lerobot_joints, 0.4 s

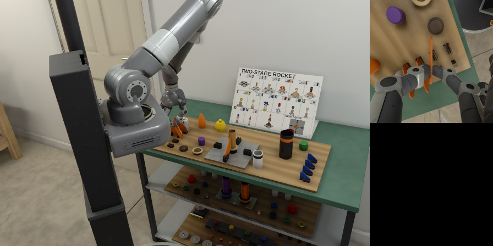R joints -14 57 47 122 -86 46 -87, 300 363 128, -1 0 -100, -98 -18 1, 0, tips 0 -12 175, 30 106 171, 0 9 178, -30 103 172. Torso joints 906. Base. Camera -65 -970 912, 26 83 -50, 94 -34 -9
{"j1.pos": -14.5, "j2.pos": 56.9, "j3.pos": 47.3, "j4.pos": 121.8, "j5.pos": -86.1, "j6.pos": 45.8, "j7.pos": -87.1, "grip.pos": 0, "thumb_x.pos": 0.0, "thumb_y.pos": -12.0, "thumb_z.pos": 175.4, "index_x.pos": 30.3, "index_y.pos": 106.1, "index_z.pos": 171.1, "middle_x.pos": 0.0, "middle_y.pos": 9.0, "middle_z.pos": 177.6, "ring_x.pos": -30.3, "ring_y.pos": 102.6, "ring_z.pos": 172.4, "t1.pos": 906.3, "forward.pos": 0.0, "left.pos": 0.0, "turn_left.pos": 0.0}

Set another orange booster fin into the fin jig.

{"j1.pos": -3.6, "j2.pos": 53.1, "j3.pos": 46.5, "j4.pos": 123.8, "j5.pos": -80.2, "j6.pos": 41.9, "j7.pos": -50.9, "grip.pos": 0, "thumb_x.pos": 0.0, "thumb_y.pos": -4.0, "thumb_z.pos": 171.8, "index_x.pos": 30.3, "index_y.pos": 102.3, "index_z.pos": 173.4, "middle_x.pos": 0.0, "middle_y.pos": -4.6, "middle_z.pos": 171.0, "ring_x.pos": -30.3, "ring_y.pos": 94.8, "ring_z.pos": 175.7, "t1.pos": 907.0, "forward.pos": 0.0, "left.pos": 0.0, "turn_left.pos": 0.0}
